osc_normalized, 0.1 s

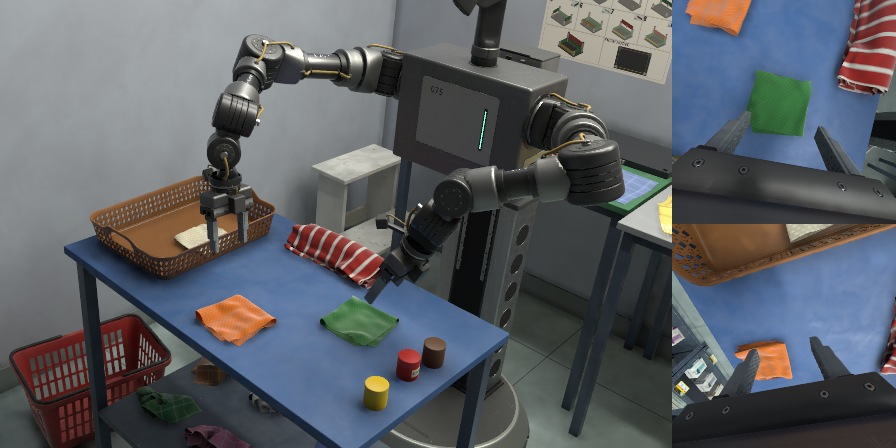R 647 -209 121, 5 13 -99, -100 -1 -5, 70. L 514 130 107, 8 -43 -90, -100 -9 -4, 89. Base. Camera 1591 918 947, -67 -58 -47, -68 73 7

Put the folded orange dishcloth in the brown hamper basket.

[0.051, 0.091, -0.018, 0.037, -0.018, -0.007, -0.27, 0.000, 0.000, 0.000, 0.000, 0.000, 0.000, -0.63, 0.000, 0.000, 0.000]
